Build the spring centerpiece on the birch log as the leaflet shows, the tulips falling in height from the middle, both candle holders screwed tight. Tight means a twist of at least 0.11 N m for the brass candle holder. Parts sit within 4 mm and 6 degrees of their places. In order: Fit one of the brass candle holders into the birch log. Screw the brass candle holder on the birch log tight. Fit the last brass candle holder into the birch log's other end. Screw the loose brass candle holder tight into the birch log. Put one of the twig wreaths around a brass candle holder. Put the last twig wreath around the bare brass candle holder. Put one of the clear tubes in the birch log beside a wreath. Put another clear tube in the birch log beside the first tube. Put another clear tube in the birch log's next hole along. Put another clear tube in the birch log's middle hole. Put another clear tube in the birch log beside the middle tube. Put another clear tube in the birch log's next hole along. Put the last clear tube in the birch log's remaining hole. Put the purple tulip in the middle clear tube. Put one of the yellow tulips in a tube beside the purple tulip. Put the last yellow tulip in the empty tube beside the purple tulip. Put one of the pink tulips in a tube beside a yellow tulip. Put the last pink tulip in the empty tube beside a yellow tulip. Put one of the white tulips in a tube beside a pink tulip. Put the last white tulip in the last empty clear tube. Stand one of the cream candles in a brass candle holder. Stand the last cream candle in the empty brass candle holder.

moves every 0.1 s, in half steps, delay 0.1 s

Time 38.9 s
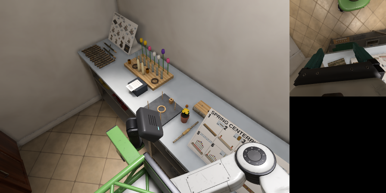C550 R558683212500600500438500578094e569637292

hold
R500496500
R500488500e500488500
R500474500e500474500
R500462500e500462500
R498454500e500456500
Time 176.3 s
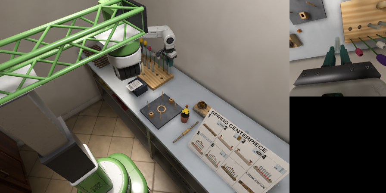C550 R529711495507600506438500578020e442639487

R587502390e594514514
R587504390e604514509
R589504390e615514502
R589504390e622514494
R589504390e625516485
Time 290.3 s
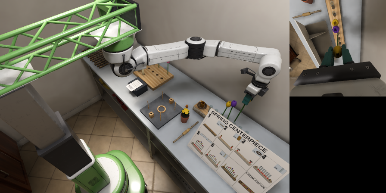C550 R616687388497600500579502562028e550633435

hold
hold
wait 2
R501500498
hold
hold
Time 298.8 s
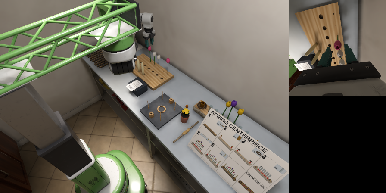C550 R491715570500600500579500562042e453644497

R500544500
R500538500
R500524500
R500514500
hold
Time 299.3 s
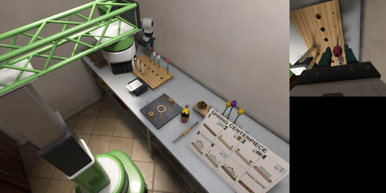C550 R490725570500600500579500562042e458648496

hold
R500498500500500500484
hold
hold
hold
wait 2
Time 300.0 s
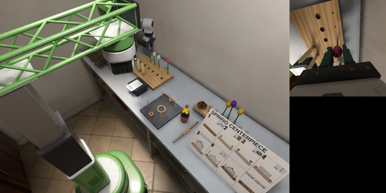C550 R491725570500600500579500562029e459649496

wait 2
R498490499500500500497
R498478499
R500462500
R501450496
R497432489e457466503
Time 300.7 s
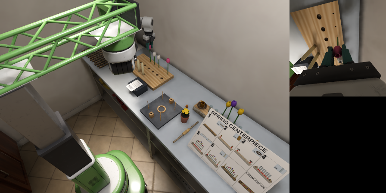C550 R491721571500600500579500562028e456647497

R496420475e437462498
R492428449e416470491
R489444425e406482484
R488460403e399490473
R493474388
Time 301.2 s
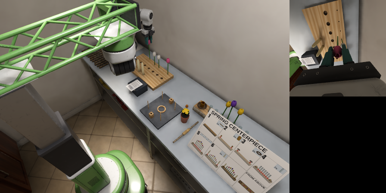C550 R489703561500600501579500562028e438639495

R509484379
R531488373e452508478
R552488374e484502492
R567488379e506504502
R578488385497500501500e530508512
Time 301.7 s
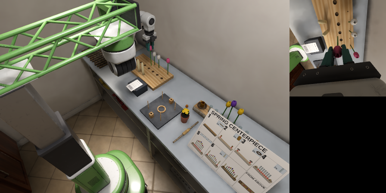C550 R494698530500600501579500562028e422640489

R585488389e546504519
R590488393e561500524
R591486395
R593486398
R594488400
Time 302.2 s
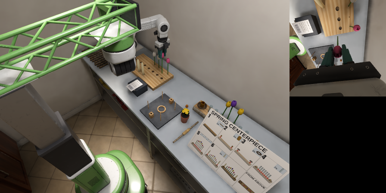C550 R516695501499600501579500562028e434640494

R597488404e612498518
R597488404499500502500e622492513
R597488404e625492505
R597486404
R595486405
